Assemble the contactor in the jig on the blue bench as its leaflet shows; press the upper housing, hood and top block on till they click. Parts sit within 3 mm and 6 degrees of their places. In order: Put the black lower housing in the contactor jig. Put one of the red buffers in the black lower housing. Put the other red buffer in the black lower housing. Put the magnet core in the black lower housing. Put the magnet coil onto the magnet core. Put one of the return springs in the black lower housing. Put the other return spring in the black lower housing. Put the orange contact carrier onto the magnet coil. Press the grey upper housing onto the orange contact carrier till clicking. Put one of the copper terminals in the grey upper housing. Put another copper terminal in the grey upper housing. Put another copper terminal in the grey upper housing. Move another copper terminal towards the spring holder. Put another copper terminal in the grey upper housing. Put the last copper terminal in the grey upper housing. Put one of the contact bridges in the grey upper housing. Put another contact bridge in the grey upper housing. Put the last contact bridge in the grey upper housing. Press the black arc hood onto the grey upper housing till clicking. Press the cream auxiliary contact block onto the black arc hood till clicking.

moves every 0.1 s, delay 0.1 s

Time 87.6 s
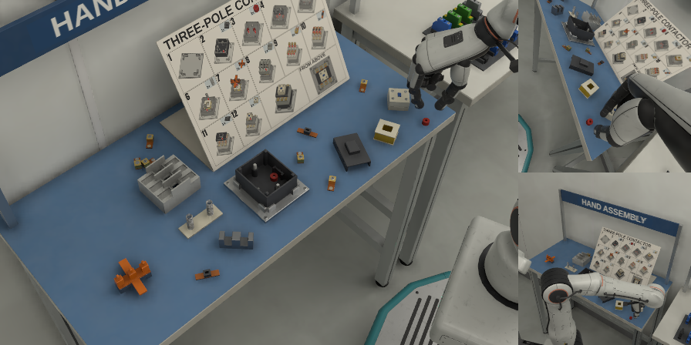C552 R593763508500600500401500511009t521545677i522588679m509562605r486557594l469556585e631662413

hold
R499500500
hold
hold
hold
R499504494
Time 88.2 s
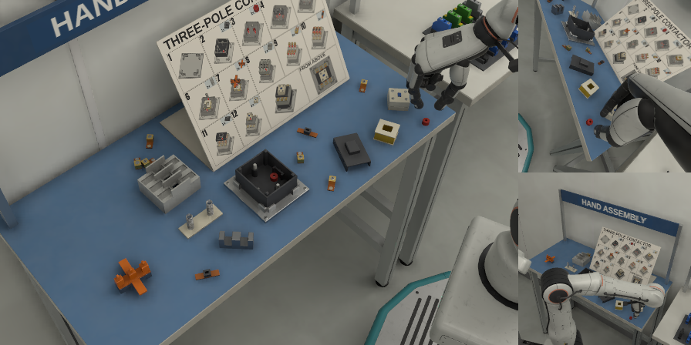C552 R593763508501600500401501511009t521545677i522588679m509562605r486557594l469556585e632662413

R499509490
R499513491
R499514495
R499513497
R500511499
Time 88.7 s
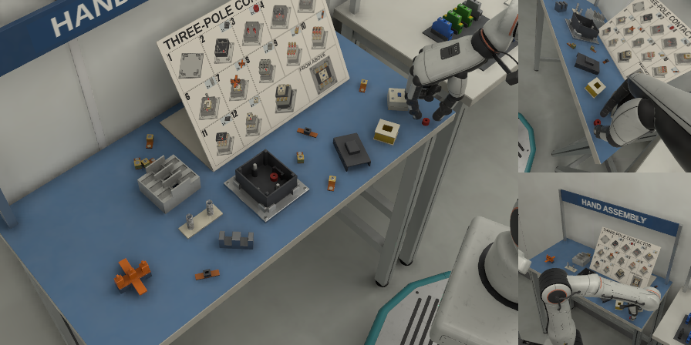C552 R592768505501600500401501511009t521545677i522588679m509562605r486557594l469556585e632662412

hold
R500502500
R501501500501500500500
Ri499501500
hold
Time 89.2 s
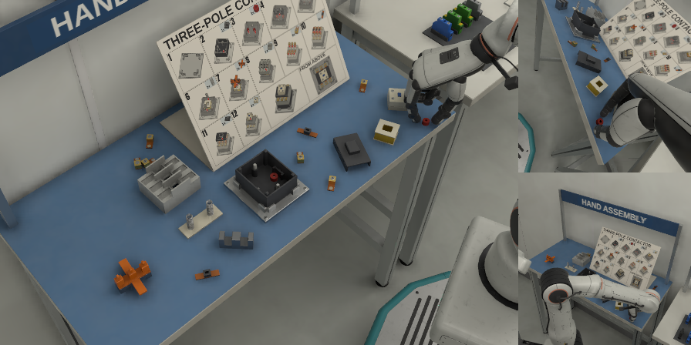C552 R592770504500600500401500511009t521545677i522588678m509562605r486557594l469556585e632662413

R500501500t500504500i500496500
Rt500506500i501494500
Rt500506500i501494500
Rt500506500i501493500
Rt500502499i500497499
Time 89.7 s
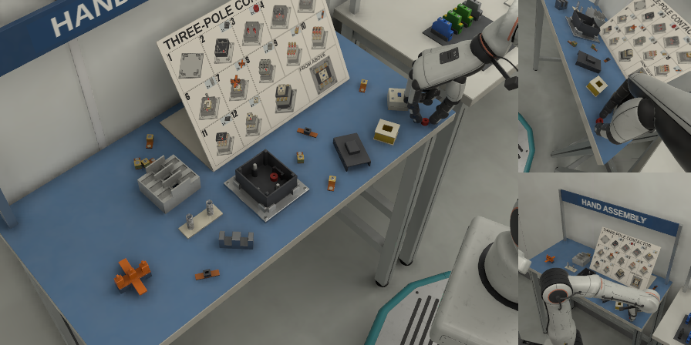C552 R592770504500600501401500511002t521550677i522584679m509562605r486557594l469556585e632662413

Rm500500499r500500499l501500499
Rm500500498r500500498
Rl501500498
hold
R501500500
R501499500
R500494500
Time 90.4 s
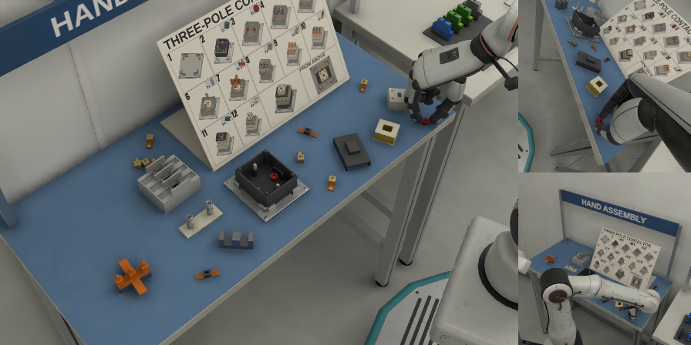C552 R592770504500600500401500511002t521550677i522583678m509562603r486557592l470556583e632662413

R500488500
R500486500
R500488500
R500493500
hold
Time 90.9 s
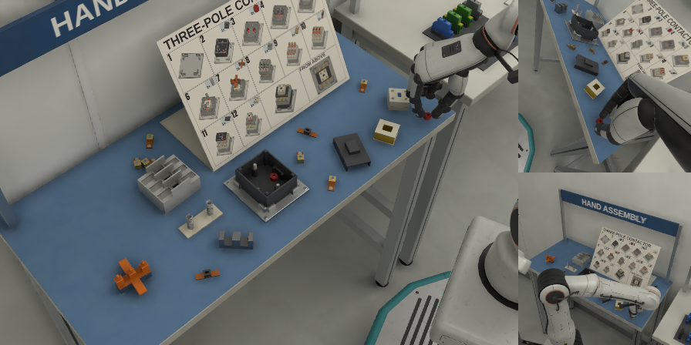C552 R592765504500600501401500511002t521550677i522583678m509562603r486557592l470556583e632662410

hold
R499491499
R495482498500501500500
R480478494500504500500
R463480488499507500500
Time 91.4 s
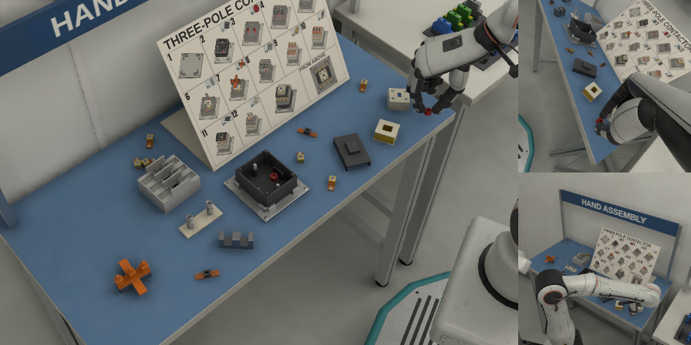C552 R592761504500600501401500512002t521550677i522583678m509562603r486557592l470556583e632662408

R451486484500509499500
R445492483500510500500
R442495481501511501500
R442496480501511501500
R444496478501511501500
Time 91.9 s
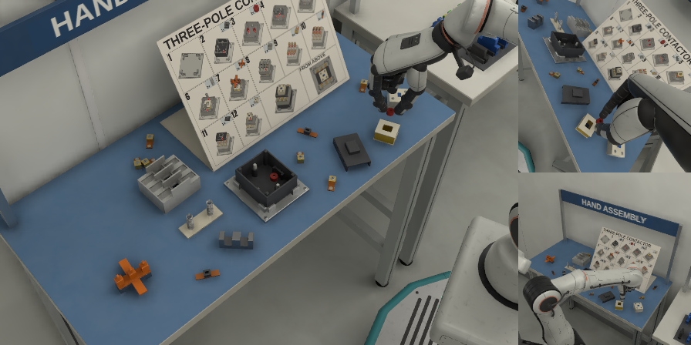C552 R566754496503600499404503529002t521550677i522583678m509562603r486557592l470556583e639663401

R448496478501511502500
R450495477501511502500
R451495475500510502500
R453496474500510502500
R456497473500510501500
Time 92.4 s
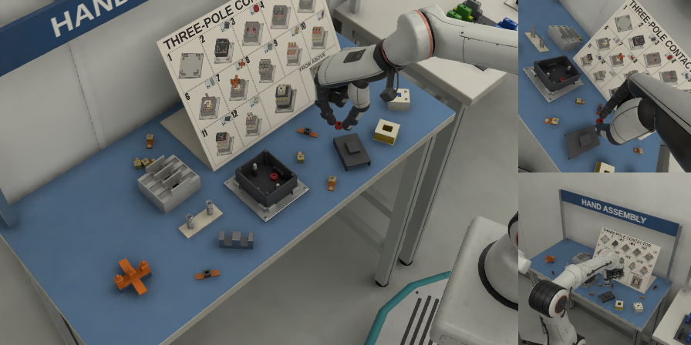C552 R535752482503600499413503549002t521550677i522583678m509562603r486557592l470556583e642663409

R457497470500510501500
R455496467500510501500
R453496464500511501500
R453497464500512501500
R457500466500511501500
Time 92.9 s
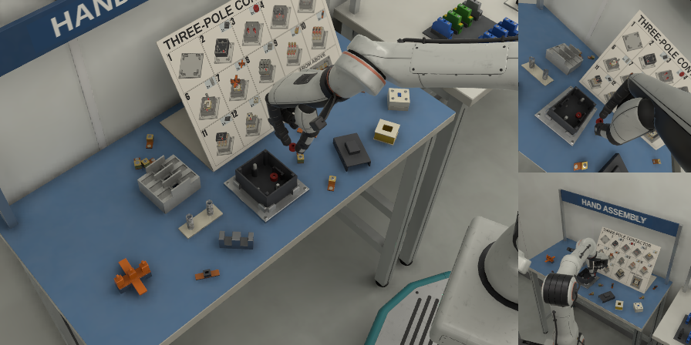C552 R513750467503600498423503564002t521550677i522583678m509562603r486557592l470556583e634662416

R469509474499508501500
R481518485499504501500
R491523493499502501500
R499523499
R502521501
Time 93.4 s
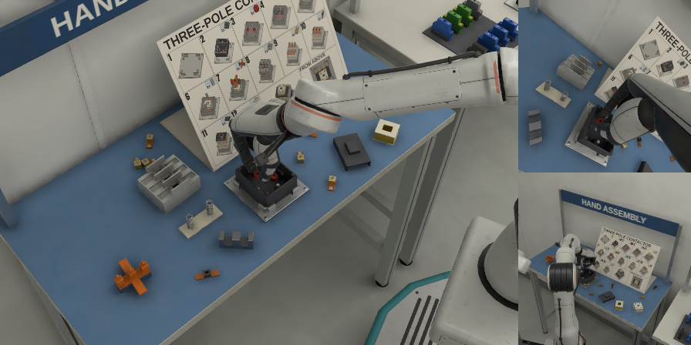C552 R497757454503600498433504574002t521550677i522583678m509562603r486557592l470556583e620662419

R502516501
R501509500
R501502500
hold
hold
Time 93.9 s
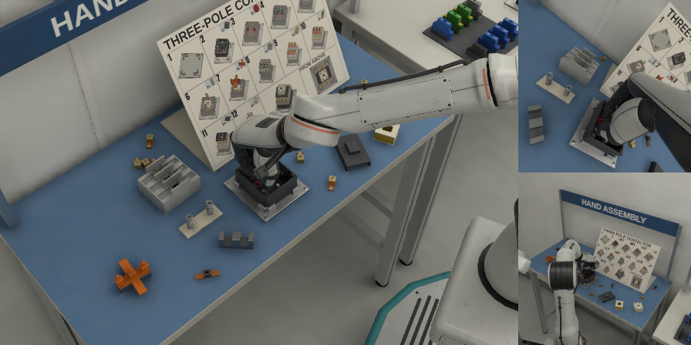C552 R497764454502600497433503574002t521550677i522583678m509562603r486557592l470556583e618663420

hold
hold
R502499501
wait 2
R501500500
R501502500
R500504500
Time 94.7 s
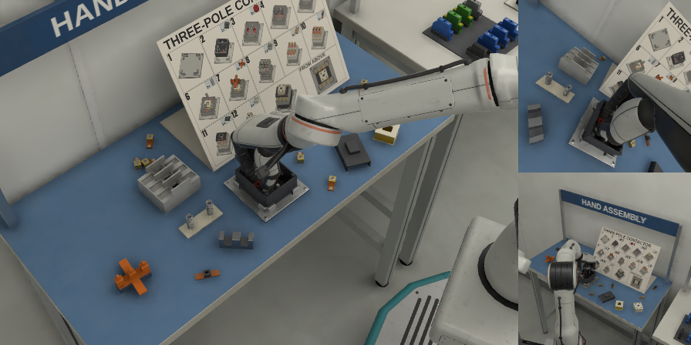C552 R498764455502600497433503574002t521550677i522583678m509562603r486557592l470556583e618663420

R500504500
R501504500
hold
hold
hold
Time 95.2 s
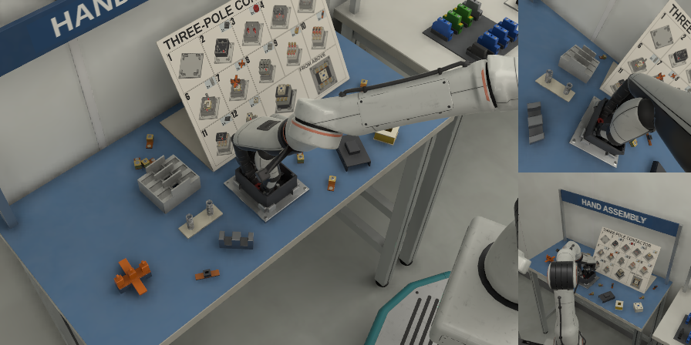C552 R498766455502600497433503574002t521549677i522583678m509562603r486557592l470556583e618663420

Rt500501500i500499500
Rt500499500i500499500
Ri500501500
Rt500498500i500502500
R500500500t500498500i499503500
Ri499504500
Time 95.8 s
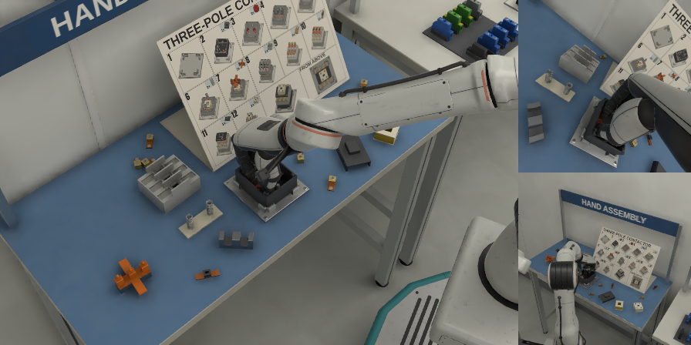C552 R498766455502600497433503574003t521548677i522582678m509562603r486557592l470556583e618663420

Ri499505500
Ri499506501
Ri499506501
Ri499507501
R499495501
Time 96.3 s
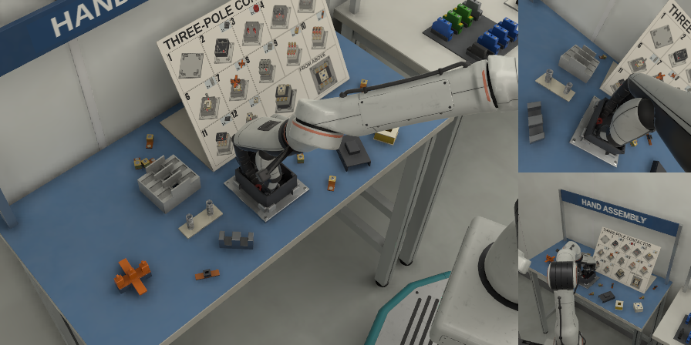C552 R498766454502600497433503574005t521546677i522584678m509562603r486557592l470556583e618663420

R499488501i499507501
R499479500
R500472500
R501472500501500501500i500499500m500500501r500500501l500500501
R501478500502500502500i500498500
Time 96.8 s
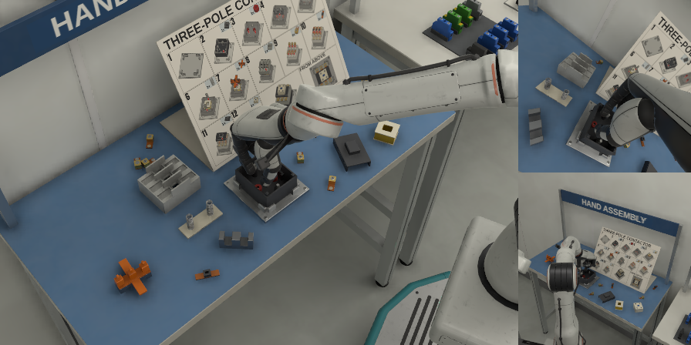C552 R498756455501600497433503574008t521546677i522590678m509562603r486557592l470556583e620662419

R501486499502500501500i500497500m500500502r500500502
R501493500l500500501
R501498500501500500500
hold
hold
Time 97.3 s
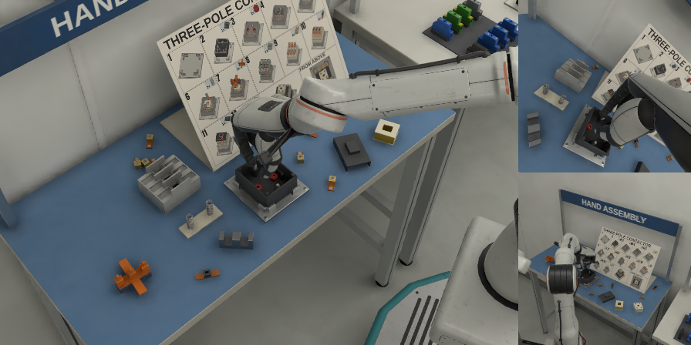C552 R498752454500600500433500574007t521546677i522587678m509562605r486557594l470556584e623662419

R499498495500504500500t500498500i500502500
R497496487500510500500
R495498474500519500500
R493502464500526500500
R490505459500529500500
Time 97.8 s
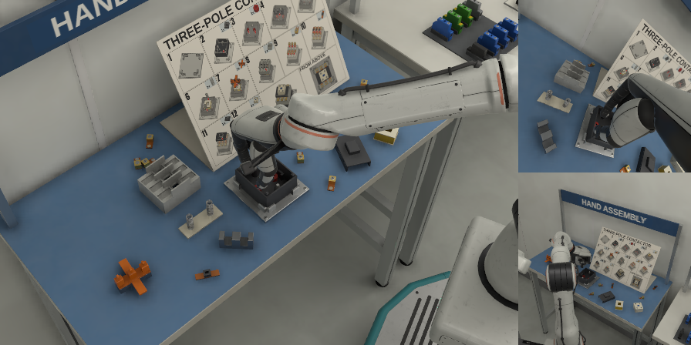C552 R496751446499600500450500586010t521544677i522588678m509562606r486557594l470556584e620662418

R490507458500530499500
R491510459500530499500
R491513462500528499500
R494515475499519499500
R498515488499509499500
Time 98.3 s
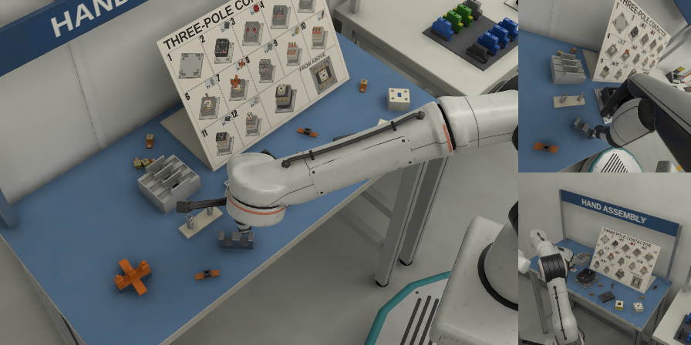C552 R490757425499600501503499600010t521544677i522588678m509562606r486557594l470556584e595670410

R501509497
hold
hold
hold
hold
R496504500
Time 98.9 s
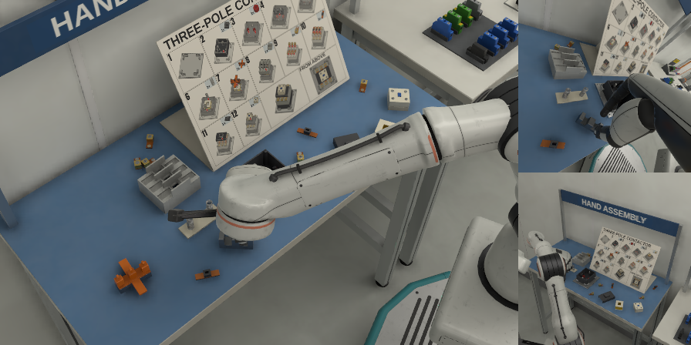C552 R490759424499600501505499600010t521544677i522588678m509562606r486557594l470556584e593671410

R492509500
R493513500
R497513500499500500500
R500512501
R501510501
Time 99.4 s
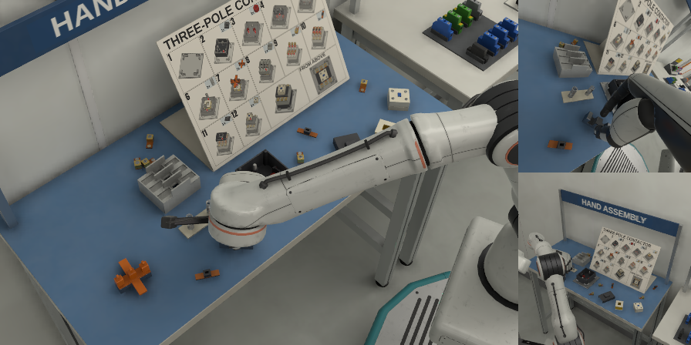C552 R487765423500600500505500600010t521544677i522588678m509562606r486557594l470556584e589673409

R501505500
R501501500
hold
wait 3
Rt500506500i500494500
hold
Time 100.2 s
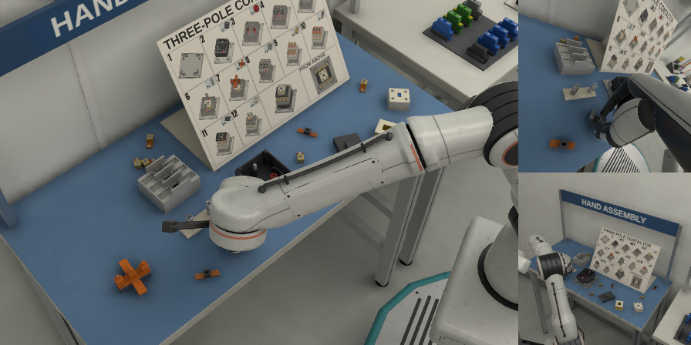C552 R487768424499600500505500600010t521544677i522588678m509562606r486557594l470556584e588673409

Rt500506500i500494500
Rt501503499i501497499
Rt501507498i501493498m500499497r500501497l501500498
Rt501508497i501491497m500499495r500500496l501501496
R501498500r500500496
Rt501509497i502490497m500500495r500500496l501501496
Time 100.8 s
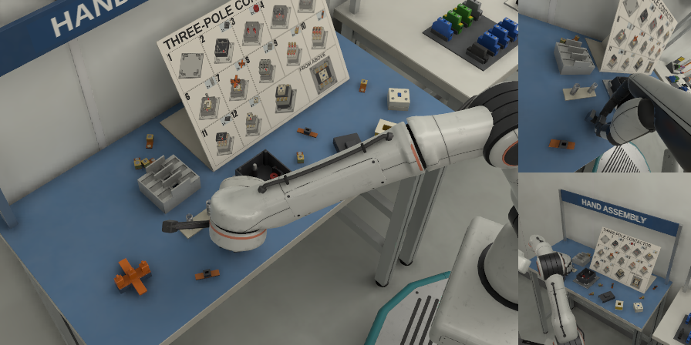C552 R487768424499600500505500600004t521548677i522585679m509562602r486557591l470556581e588673409

R501494500m500500495r500500496l501501497
R501489501r500500496l500501497
R501485501t501509498m500500496r500501496l500500497
R501485501m500500496r500501496l500500497
R501489500m500500496r499501496l500501497
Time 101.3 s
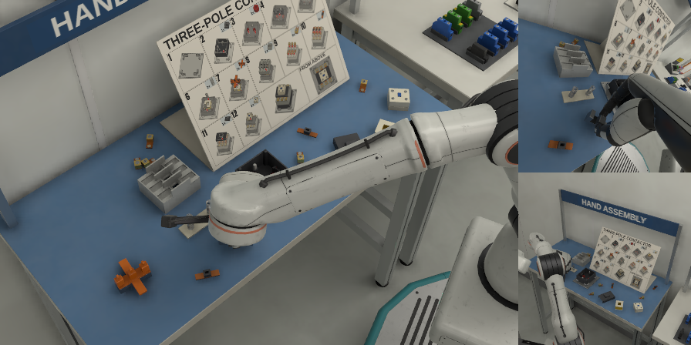C552 R487763424499600500505500600004t521548677i523584679m509562596r486557585l470558577e589673409

R501494500m500500496r499501496l500501497
hold
Rm500501497r500502498l500501498
hold
R501493501
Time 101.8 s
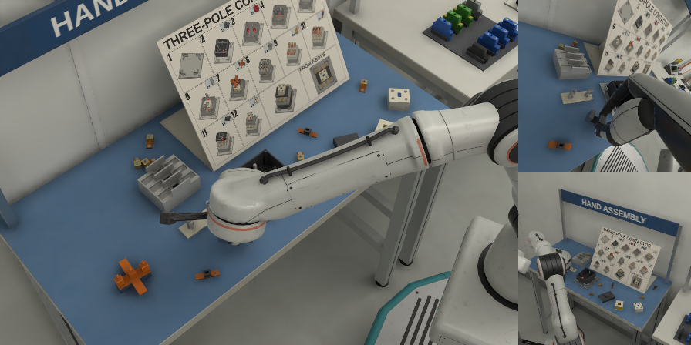C552 R487762423499600500505500600004t521548677i523584679m510563590r486559580l469559573e590672410

R501485501m500501499r499502499
R503473505500497500500
R507463512500492500500
R512464525500485500500
R518475539500476500500
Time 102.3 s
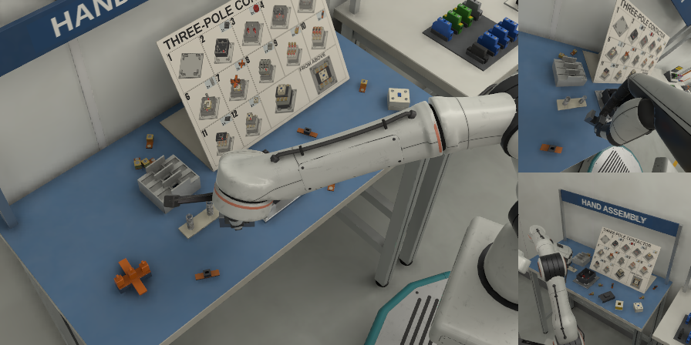C552 R489749427499600500496500600005t521548677i523584679m510564589r485561579l469560572e594670411

R521490547500471500500
R522498549500469501500
R521503547500470501500
R521507544500472501500
R516513532501480502500
